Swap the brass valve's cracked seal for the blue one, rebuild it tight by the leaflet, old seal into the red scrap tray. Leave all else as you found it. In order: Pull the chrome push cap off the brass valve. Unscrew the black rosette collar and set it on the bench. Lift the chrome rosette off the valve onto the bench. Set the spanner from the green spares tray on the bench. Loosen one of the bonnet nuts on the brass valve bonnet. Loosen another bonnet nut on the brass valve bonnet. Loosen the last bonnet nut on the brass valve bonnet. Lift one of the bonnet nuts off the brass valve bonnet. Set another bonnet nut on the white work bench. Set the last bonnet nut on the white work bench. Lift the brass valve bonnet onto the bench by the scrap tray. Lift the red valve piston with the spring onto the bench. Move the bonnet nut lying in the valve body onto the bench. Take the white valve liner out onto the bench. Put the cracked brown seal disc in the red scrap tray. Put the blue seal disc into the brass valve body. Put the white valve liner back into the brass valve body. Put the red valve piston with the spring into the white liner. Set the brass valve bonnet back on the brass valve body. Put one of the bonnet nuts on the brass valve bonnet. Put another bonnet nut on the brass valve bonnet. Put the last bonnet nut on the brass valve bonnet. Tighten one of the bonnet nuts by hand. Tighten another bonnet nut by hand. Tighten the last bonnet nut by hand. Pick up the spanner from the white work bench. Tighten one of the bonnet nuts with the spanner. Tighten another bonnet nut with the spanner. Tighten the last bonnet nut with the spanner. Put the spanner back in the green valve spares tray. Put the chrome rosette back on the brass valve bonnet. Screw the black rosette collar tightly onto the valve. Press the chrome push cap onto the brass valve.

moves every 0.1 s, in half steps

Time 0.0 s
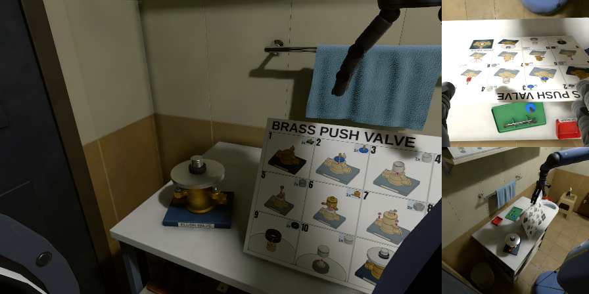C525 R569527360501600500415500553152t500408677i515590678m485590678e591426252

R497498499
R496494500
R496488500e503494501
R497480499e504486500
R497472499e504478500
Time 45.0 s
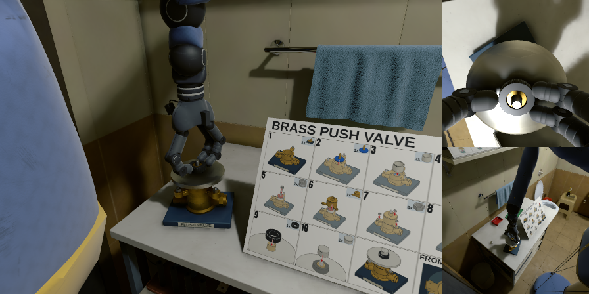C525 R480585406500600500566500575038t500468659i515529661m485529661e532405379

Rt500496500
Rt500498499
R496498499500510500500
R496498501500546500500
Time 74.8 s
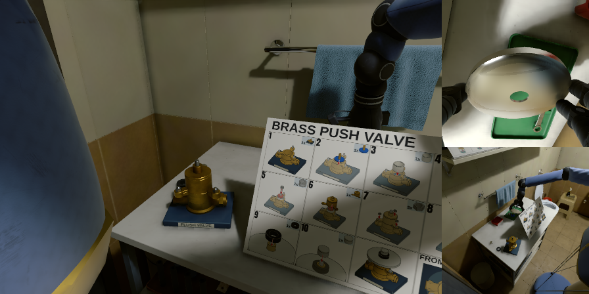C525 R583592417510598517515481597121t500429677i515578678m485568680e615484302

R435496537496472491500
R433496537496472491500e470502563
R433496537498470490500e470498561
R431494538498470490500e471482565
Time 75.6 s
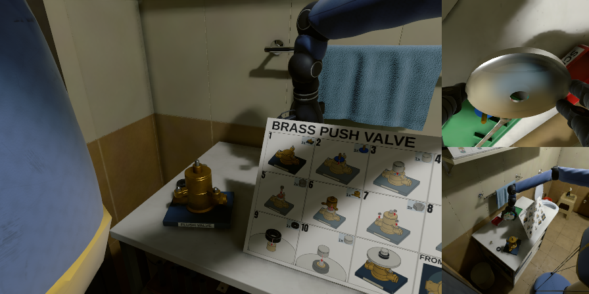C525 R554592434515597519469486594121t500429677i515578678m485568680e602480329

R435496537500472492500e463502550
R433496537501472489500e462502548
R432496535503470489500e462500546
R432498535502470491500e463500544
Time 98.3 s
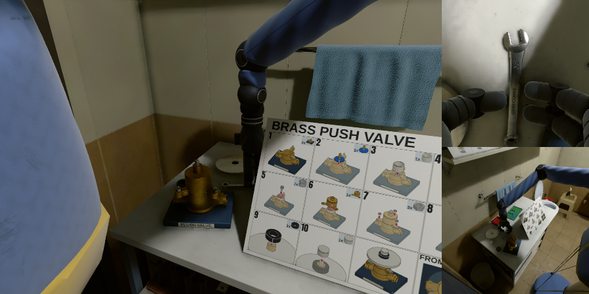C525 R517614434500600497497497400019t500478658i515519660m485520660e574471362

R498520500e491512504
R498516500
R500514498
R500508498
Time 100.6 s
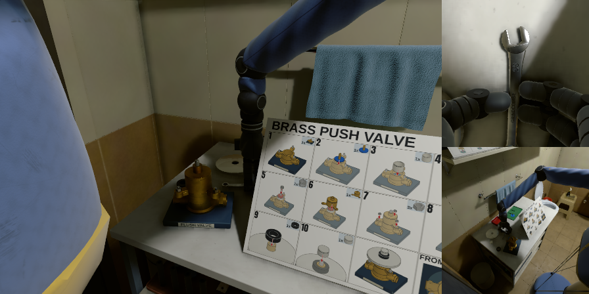C525 R516617434500600498497498400007t500483658i515513660m485513659e572473363

R500480498t500502500i500498499m500499500
R498472499t500503499m500499500
R498468500
R498472500i500498499m500498499
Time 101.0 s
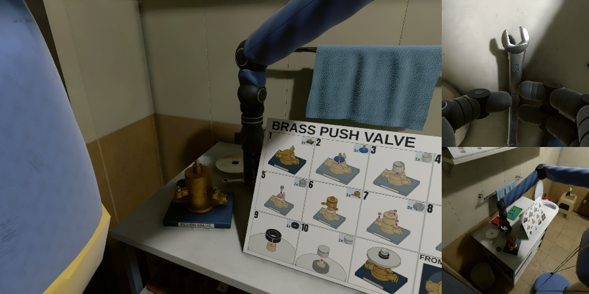C525 R517612434500600498497498400006t500484658i515513660m485513660e574470362

R496482501
hold
hold
R498496499
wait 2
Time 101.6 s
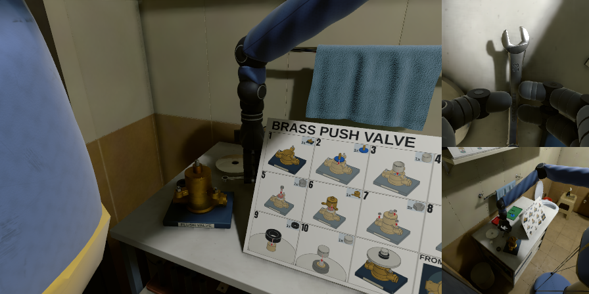C525 R517610434500600498497498400006t500484658i515513660m485513660e574469362

R497484495500496500500t500503499i500497499m500497499
R496468491498492500500t500504498i500496498
R492444485498486500500m500496499
R491420480498478500500t500505498
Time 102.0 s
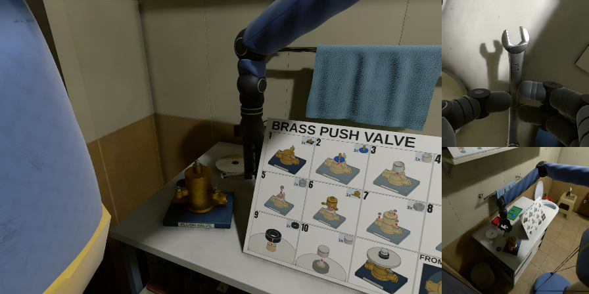C525 R516604433500600497504497400006t500484658i515513660m485513660e576464362

R491400473498472500500m500496498e517428494
R490392469498470499500
R488388468496468499500
R486392466496466499500
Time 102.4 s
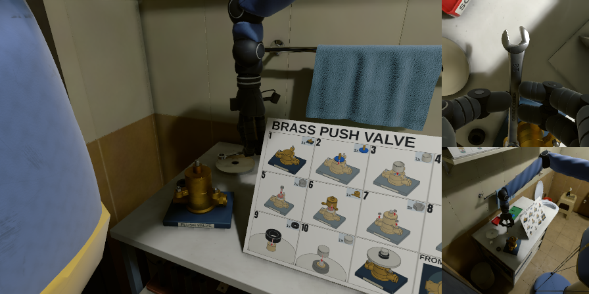C525 R514582426501600496526496404006t500484659i515513660m485513660e580447359

R467416467496466501500
R443446460496468499500e482460513
R421474455496468499500e463474527
R415490447496468499500
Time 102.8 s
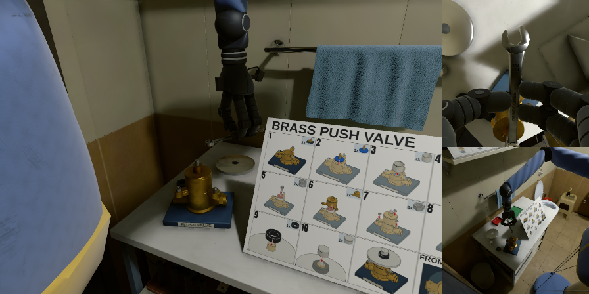C525 R503569418503600496549495413006t500484659i515513660m485513660e577437361

R430496424496468499500
R452498405498468499500
R471504390498466499500
R481512391496466499500
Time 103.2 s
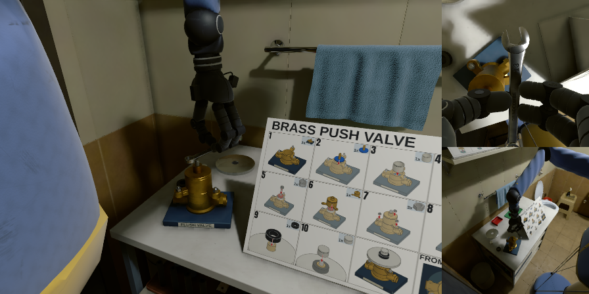C525 R492570399506600495569493428006t500484659i515513660m485513660e576436362

R487544421496468499500e502530501
R490578451498470499500e489548513
R493582471496474499500e489554513
R493568479498480500500e492548508
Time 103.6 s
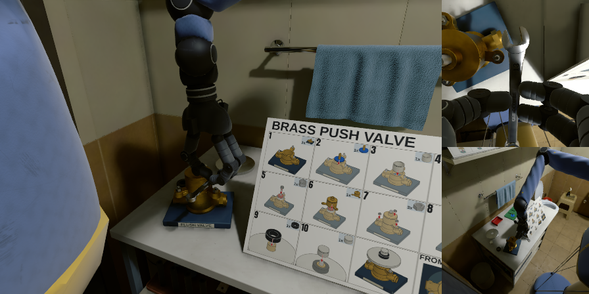C525 R491583386508600495584491446006t500484659i515513660m485513660e574444364

R496550483500486500500
R497528488500490500500
R497510495
hold
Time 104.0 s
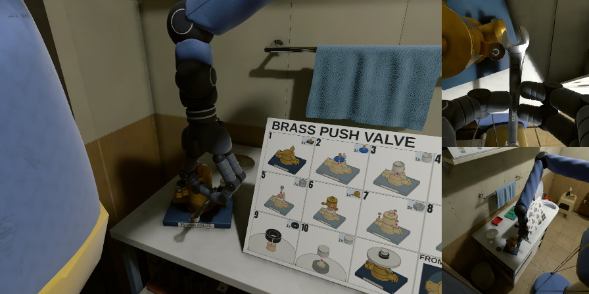C525 R490591384508600494588490453006t500484659i515513660m485513660e572450365

hold
hold
R498498499502500500500
R495498497
R489500488500496500500
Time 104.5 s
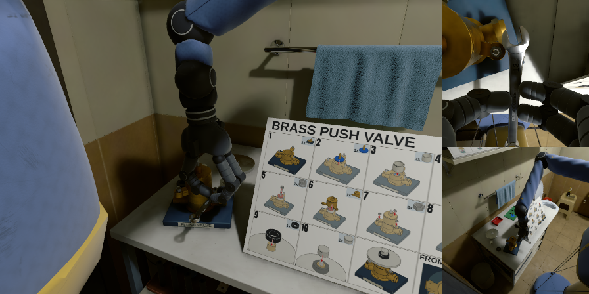C525 R490592384508600495588491453006t500484659i515513660m485513660e573450365

R483502480498490500500
R474506471496486501500
R472508468496484501500
R480512478
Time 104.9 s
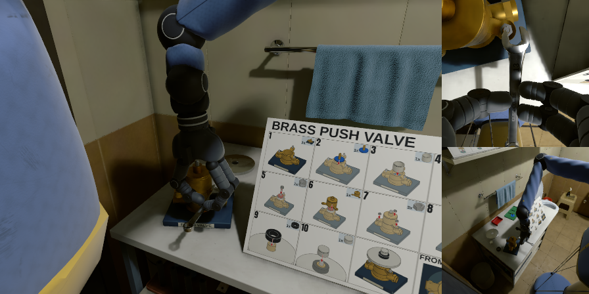C525 R486593378508600494592491462006t500484659i515513660m485513660e570452367

R492514492
R498512499
R498510500
R498506499
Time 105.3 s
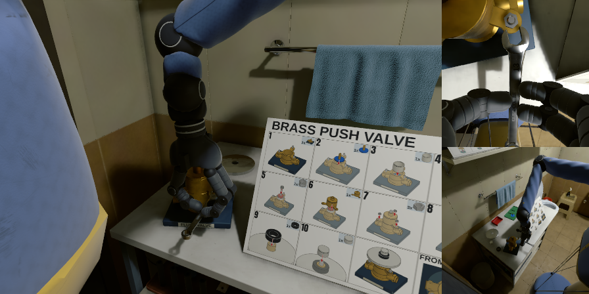C525 R485597377508600494592490463006t500484659i515513660m485513660e569455368

R498502499
hold
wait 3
Rt500505497i500497499
R498500500
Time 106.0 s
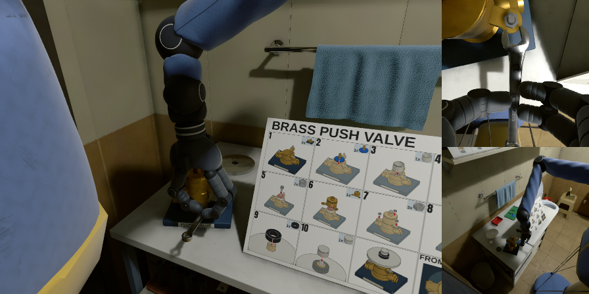C525 R485597377508600494592491463006t500484659i515513660m485513660e569455368

hold
R498500499
hold
hold
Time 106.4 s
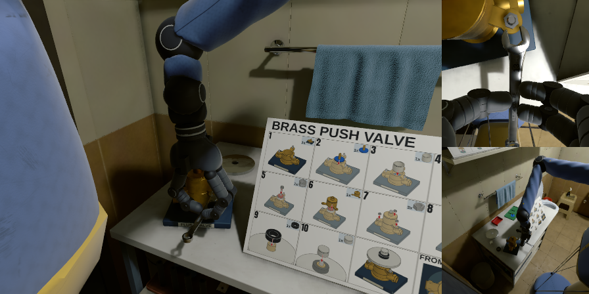C525 R485598378508600494592491463006t500484658i515513660m485513660e569456368

R498500499
R496502501
R497502503
hold
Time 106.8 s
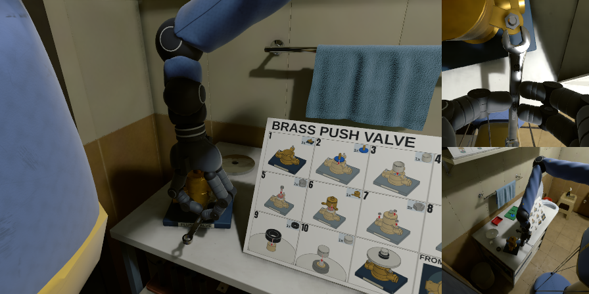C525 R485598378508600494592490463006t500485658i515513660m485513660e569456368

R499498502
R499498502i500494497m500497499
R499498502500498498500
hold
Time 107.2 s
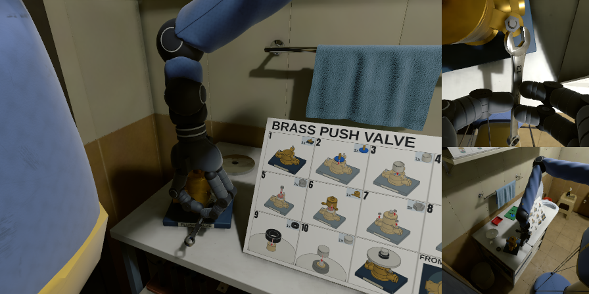C525 R485598378508599494592490463002t500487657i515514661m485509658e568456368

hold
R498496500
Ri500493497m500500501
hold
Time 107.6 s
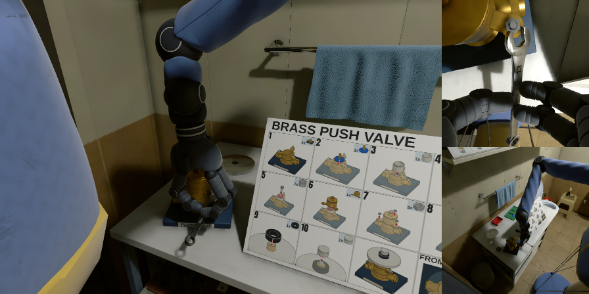C525 R485598379508599494592490463002t500487657i515513662m485509658e568456368

Rt500504498i500492496m500499500
R497500505t500507497i500490494m500496499
R498504509t500508496i500489493m500496498
R498502509t500509495i500488492m500495498
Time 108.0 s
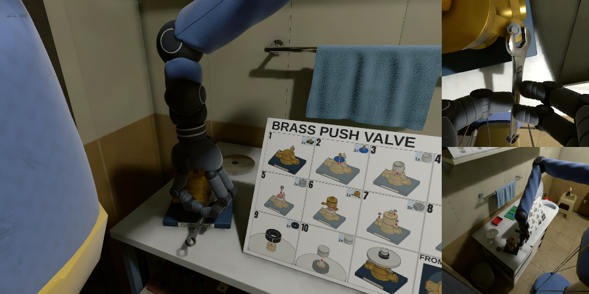C525 R485599380509599494592490463001t500487657i515513662m485508658e568456368

R498498507i500487492
R498496507m500496499
R499498506500498500500
R507498502500486500500
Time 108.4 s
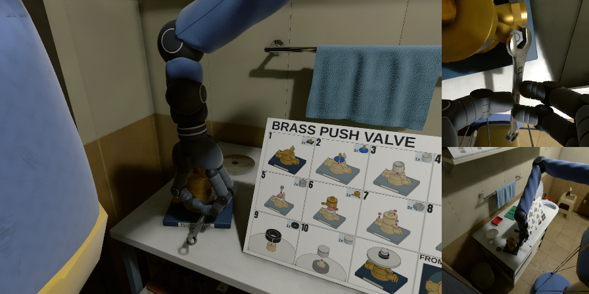C525 R486599382509599494593490465000t500487658i515513662m485507658e568456369

R516498496500470500500e509482496
R523498494500456500500
R526498496500448500500
R524498498500452500500
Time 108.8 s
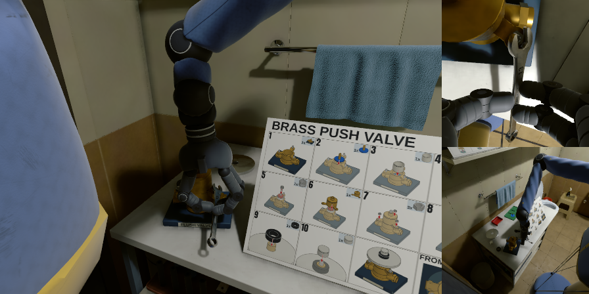C525 R491599381510599497599490497000t500487658i515513662m485507658e569452368

R518496500500464500500t500508496m500497500
hold
R498498499500498500500i500486491m500498500
R494498499500504500500
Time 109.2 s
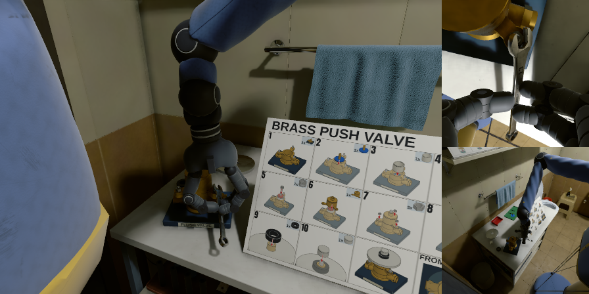C525 R493599381510599499599490507000t500487658i515513662m485507659e571451366

R495498497
R499498494
R500498492
R500496490
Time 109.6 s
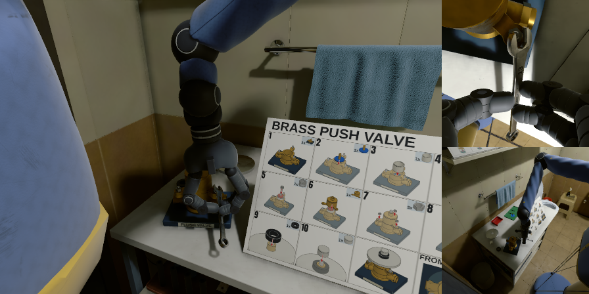C525 R493599380510599498599490506000t500487658i515513662m485507659e571451366

R502496489
R502496489
R502496489
hold
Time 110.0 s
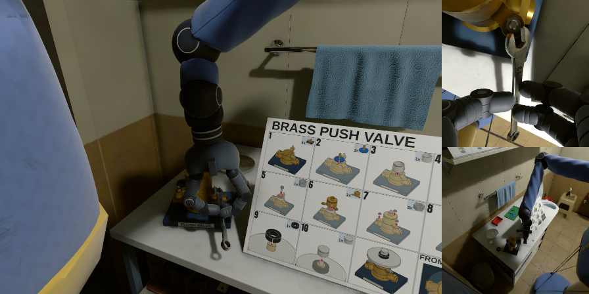C525 R494599378510599498599490507000t500487658i515513662m485507659e572451365

Ri500486489m500498500
hold
hold
R501494494t500506496i500487490m500500501
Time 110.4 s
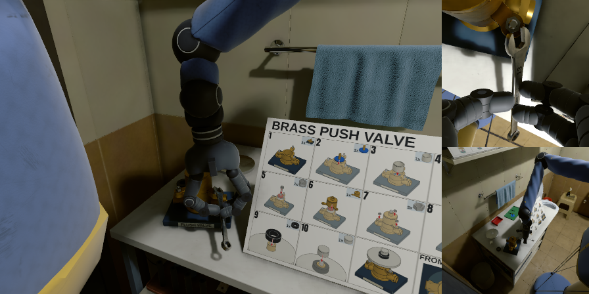C525 R494599378510599498599490507000t500487658i515513662m485507659e572451365

R499492488500504500500t500505497m500501502
R483494490500522500500i500488491m500502502
R463498493500544500500t500503499i500498501m500496498
R454498499500554498500t500502500e478518518
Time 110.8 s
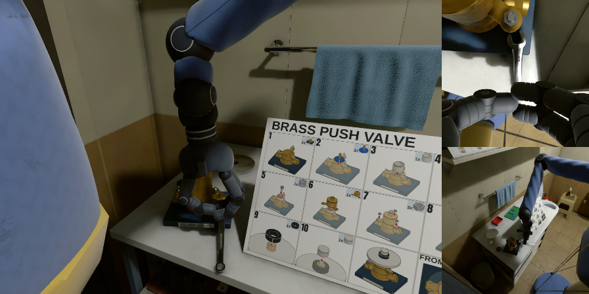C525 R490598376509600496598490484000t500492656i515505656m485507659e572453366

R456498505500554498500
R468498506500538500500i500499501
hold
Rt500502499
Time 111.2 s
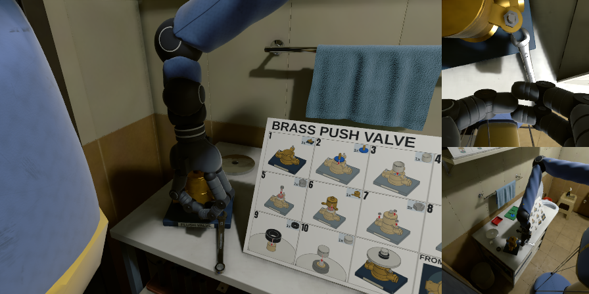C525 R485598377508599494592490463000t500492656i515505658m485505659e568455368

Rt500499501i500501501m500501500
hold
R498498499i500501501
R502504500503490497500t500497501i500504502m500503501
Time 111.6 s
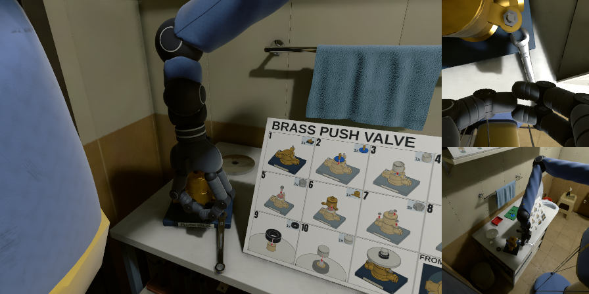C525 R485598377508600495593490464000t500491657i515505659m485506659e568455368

R508510498507478496500t500492501i500510501m500509501
R514514497511470495500t500489501i500514501m500513501
R517516496513468495500t500491501
R516518496513468495500t500495500
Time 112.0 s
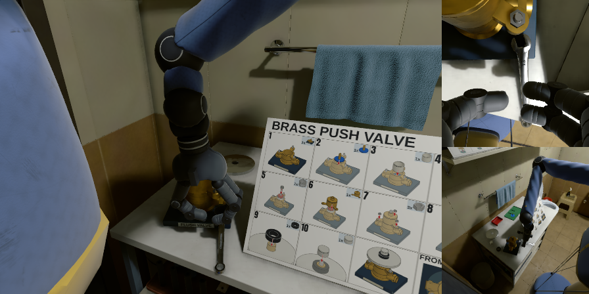C525 R489602377512599505598489485016t500480659i515519660m485518660e568456368

R516518496511470495500e521526485
R512518499508480498500e531540474
R508518500504490499500e529538476
R506516501e517530484
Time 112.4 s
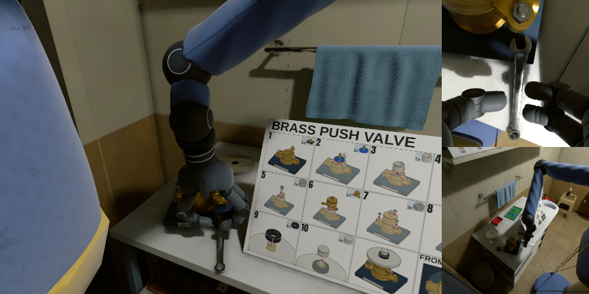C525 R492606377512599511599488497019t500479658i515520660m485520660e572462365

R502514501
R500508500502500500500
hold
hold
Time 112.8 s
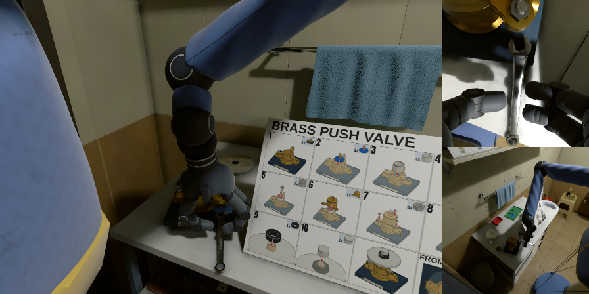C525 R492608378513599512599488497019t500479658i515520660m485520660e573465364

hold
R500508500502500501500
R502516501503500503500
R504520501503500503500
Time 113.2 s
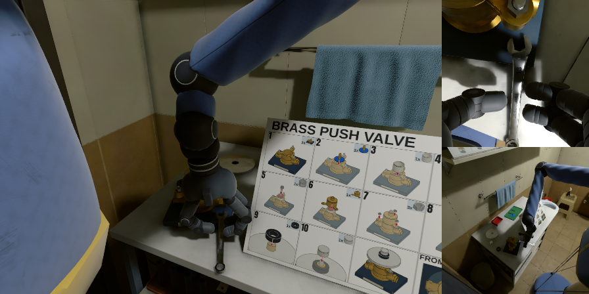C525 R493611378511599513599489497019t500479658i515520660m485520660e574467363

R502518501
R500516500
R498510500
R498506499
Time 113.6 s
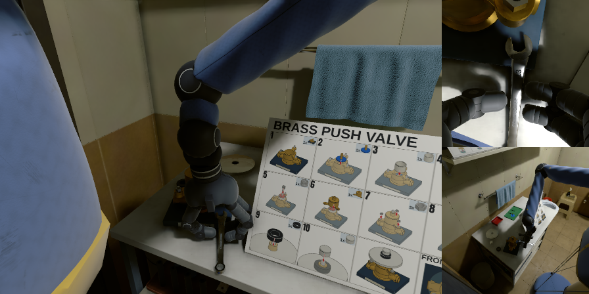C525 R493614378511599513599489497019t500479658i515520660m485520660e575470362

R498500499m500501500
hold
Rt500505500i500496500m500496500
Ri500495500m500495500
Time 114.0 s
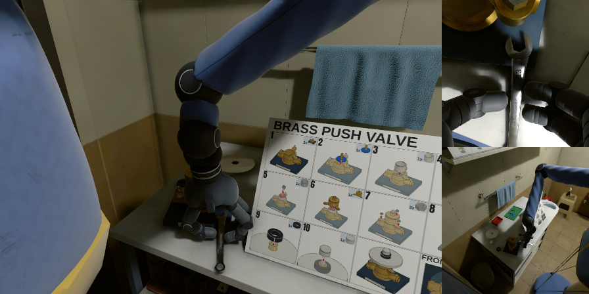C525 R493614378511599513599490497015t500481658i515518660m485518660e575470362

Ri500495500
Rt500503500i500495500m500495500
Rt500503500i500500499m500495500
Rt500503500i500501500m500495500
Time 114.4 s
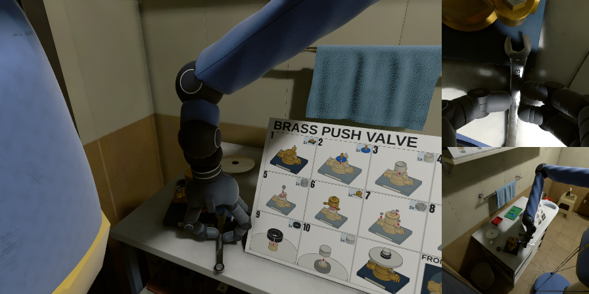C525 R493614378511599513599490497008t500484659i515515660m485514661e575470361

Rt500500499i500498499m500499499
Rt500501498i500497499m500498498
hold
Rt500502499i500497499m500498499
hold
hold
Ri500497499
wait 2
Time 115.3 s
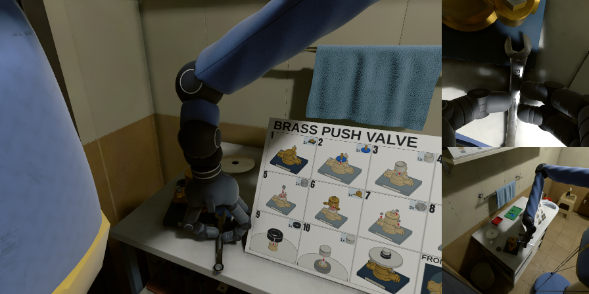C525 R493614378511599513599490497007t500484658i515514660m485513660e575470361

R496492499
R495486497
R494476499492500500500
R490470500484502502500
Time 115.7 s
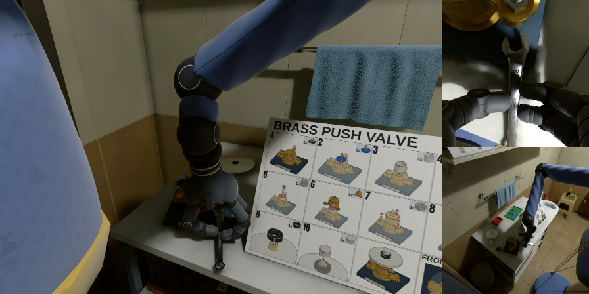C525 R493612378510599511599490497007t500484658i515513660m485513660e575468362

R490470500482502500500
R492474500484500500500
R492482502490500500500
hold
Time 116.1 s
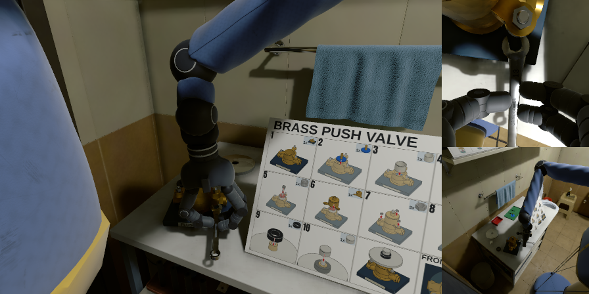C525 R491607378510600500600490498007t500484658i515513660m485513660e573464364

hold
hold
R498490490t500504499i500497499m500497499
R498482482t500504498
